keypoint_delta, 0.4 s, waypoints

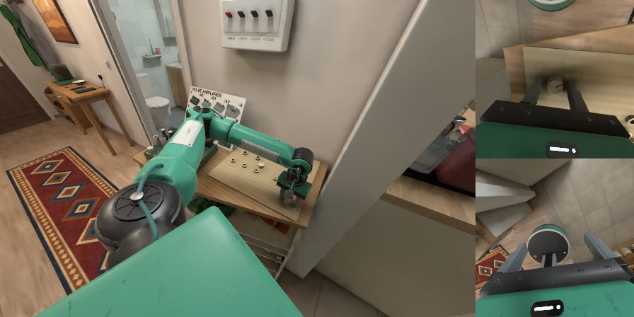R 506 315 73, 0 100 0, 62 0 -79, 110. L 203 542 381, 1 100 0, -77 1 64, 48. Base. Head 52 40. Camera 565, 0 64 77, 100 0 0

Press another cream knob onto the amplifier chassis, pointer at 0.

R500500500500500500500500500 L500499501523500479477501519 B500500500
